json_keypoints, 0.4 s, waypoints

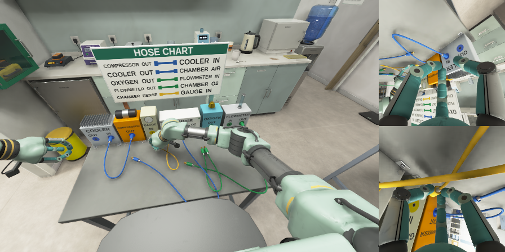R 587 112 886, 35 47 -81, -69 72 12, 8, tips 0 -25 145, 5 2 147, -5 1 147. L 498 431 1029, 52 -29 -80, 33 93 -13, 18, tips 0 34 147, 8 -4 147, -8 -4 147. Base. Camera 107 -9 1485, 70 -11 -70, -15 -99 0
{"right": {"points": [544.9, 56.2, 982.9, 596.3, 102.5, 883.9, 577.3, 122.3, 887.2], "thumb": [0.0, -24.9, 145.3], "index": [4.9, 2.3, 147.1], "middle": [-5.0, 1.1, 146.9]}, "left": {"points": [435.7, 466.4, 1125.2, 504.3, 448.8, 1026.5, 491.7, 413.4, 1031.3], "thumb": [0.0, 33.7, 146.6], "index": [7.6, -4.1, 147.1], "middle": [-7.6, -3.9, 146.8]}, "base": [0.0, 0.0, 0.000]}

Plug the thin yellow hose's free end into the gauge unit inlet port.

{"right": {"points": [530.6, 78.4, 994.2, 597.2, 96.8, 893.6, 579.1, 136.7, 898.6], "thumb": [0.0, -4.4, 135.9], "index": [-23.3, -13.5, 123.0], "middle": [24.1, -13.7, 122.8]}, "left": {"points": [435.1, 467.0, 1125.1, 503.7, 449.5, 1026.4, 491.1, 414.0, 1031.2], "thumb": [0.0, 34.3, 146.0], "index": [7.2, -4.1, 146.1], "middle": [-7.1, -4.1, 146.1]}, "base": [0.1, 0.0, -0.001]}
